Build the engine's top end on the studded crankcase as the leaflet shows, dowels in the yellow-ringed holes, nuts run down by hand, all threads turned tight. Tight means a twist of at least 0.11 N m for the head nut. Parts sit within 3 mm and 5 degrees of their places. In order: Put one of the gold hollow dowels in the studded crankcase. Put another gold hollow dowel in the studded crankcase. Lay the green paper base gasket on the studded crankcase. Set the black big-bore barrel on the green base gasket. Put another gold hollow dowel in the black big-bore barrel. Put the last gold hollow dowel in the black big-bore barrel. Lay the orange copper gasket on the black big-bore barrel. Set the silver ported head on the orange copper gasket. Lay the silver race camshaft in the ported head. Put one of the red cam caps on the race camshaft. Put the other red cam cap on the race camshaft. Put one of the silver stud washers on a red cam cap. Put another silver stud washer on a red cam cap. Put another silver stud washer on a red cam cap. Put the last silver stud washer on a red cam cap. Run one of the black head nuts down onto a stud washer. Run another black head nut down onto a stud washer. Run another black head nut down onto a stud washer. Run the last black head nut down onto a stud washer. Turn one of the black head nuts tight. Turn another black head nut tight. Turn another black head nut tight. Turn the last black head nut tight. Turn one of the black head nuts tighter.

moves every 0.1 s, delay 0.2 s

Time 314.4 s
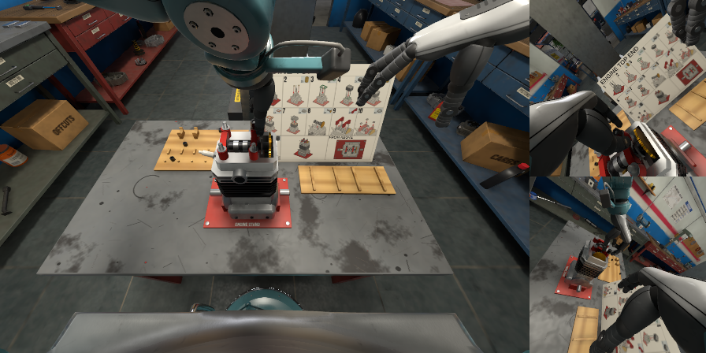C555 R556547312500600500413500550096t516488623i521605624m504606626e629527261 L501558318500600500500500400009t515470625i515435626m506457574e428495286 E500555

L477500490
L492500481
L515501485e515492499
L529500496
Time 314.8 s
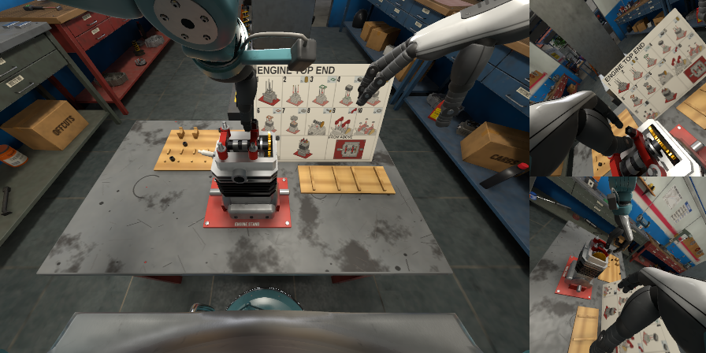C555 R556546312500600500413500550096t516488623i521605624m504606626e629527261 L493558320500600500500500400010t515472625i515436626m506457574e421497285 E500555

L523500510
L508501518
L485500515
L471500504
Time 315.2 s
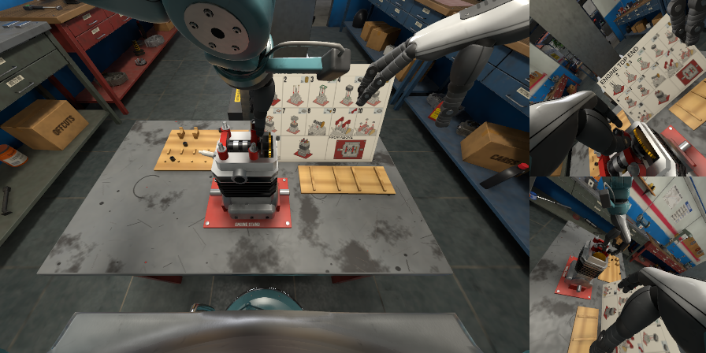C555 R556547312500600500413500550096t516488623i521605624m504606626e629527261 L501558320500600500500500400009t515470625i515436626m506457574e428496287 E500555

L477500490
L492500482e494493492
L515500485
L529500495
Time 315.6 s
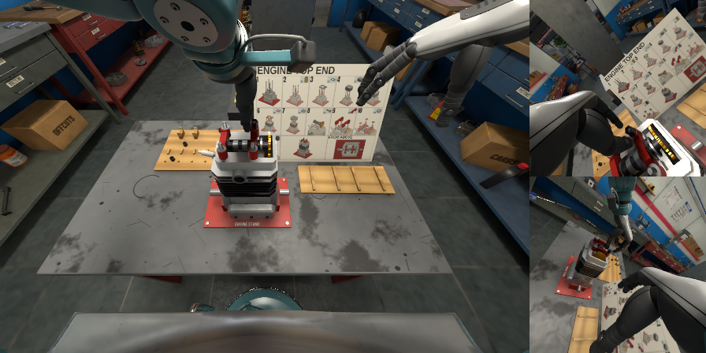C555 R556546312500600500413500550096t516488623i521605624m504606626e630527261 L493558319501600500500500400009t515471625i515436626m506457574e421496285 E500555

L524500510
L508501519
L485500515i500502499
L471501504
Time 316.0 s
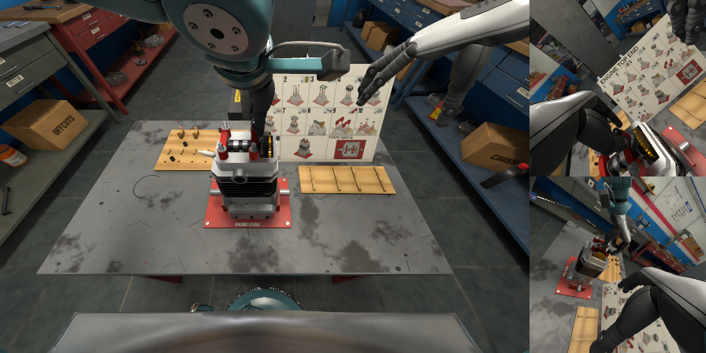C555 R556546312500600500413500550096t516488623i521605624m504606626e629527261 L501558318500600500500500400009t515470625i515435626m506457574e428495286 E500555

L477500490e478497491
L492500482i500499500
L515500485
L529500495
